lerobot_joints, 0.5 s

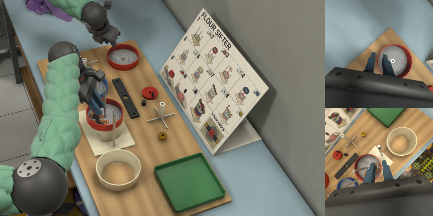R joints 108 10 -99 109 -102 88 110, 675 182 179, 47 -9 -88, -19 -98 0, 20. L joints 115 81 -120 115 62 -85 -84, 679 618 70, 24 40 -88, 86 -51 0, 20. Torso joints 561. Base. Camera 779 -906 1369, 5 68 -73, 100 0 7
{"right_j1.pos": 108.1, "right_j2.pos": 9.8, "right_j3.pos": -99.1, "right_j4.pos": 108.8, "right_j5.pos": -102.3, "right_j6.pos": 87.8, "right_j7.pos": 110.4, "right_grip.pos": 18, "left_j1.pos": 114.5, "left_j2.pos": 80.6, "left_j3.pos": -120.4, "left_j4.pos": 115.2, "left_j5.pos": 62.3, "left_j6.pos": -84.7, "left_j7.pos": -84.1, "left_grip.pos": 18, "t1.pos": 561.4, "forward.pos": 0.0, "left.pos": 0.0, "turn_left.pos": 0.0}

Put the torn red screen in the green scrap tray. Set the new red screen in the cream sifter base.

{"right_j1.pos": 103.8, "right_j2.pos": 8.7, "right_j3.pos": -103.7, "right_j4.pos": 109.3, "right_j5.pos": -108.0, "right_j6.pos": 84.9, "right_j7.pos": 113.7, "right_grip.pos": 18, "left_j1.pos": 114.0, "left_j2.pos": 80.0, "left_j3.pos": -123.8, "left_j4.pos": 115.1, "left_j5.pos": 60.6, "left_j6.pos": -81.4, "left_j7.pos": -82.4, "left_grip.pos": 18, "t1.pos": 561.6, "forward.pos": 0.0, "left.pos": 0.0, "turn_left.pos": 0.0}
